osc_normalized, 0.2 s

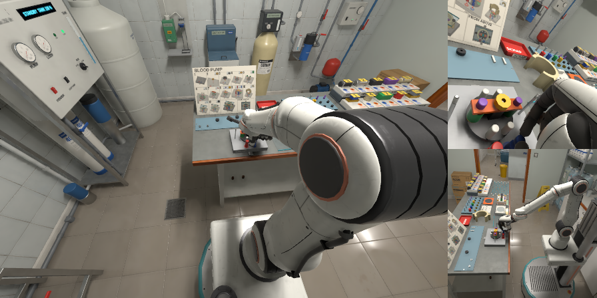R 546 -88 68, 6 -3 -100, 71 -70 6, 1, tips 24 50 153, 26 83 156, 9 63 90, -14 59 80, -31 59 73. Base. Camera 16 148 671, 63 -7 -77, -11 -99 0

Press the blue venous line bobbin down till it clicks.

[-0.003, 0.001, -0.010, 0.000, 0.000, 0.000, 1.00, 0.000, 0.000, 0.000, 0.000, 0.000, 0.000, 0.000, 0.008, -0.003, -0.006, 0.010, -0.002, 0.000, 0.000, 0.000, 0.000, 0.000, 0.000]
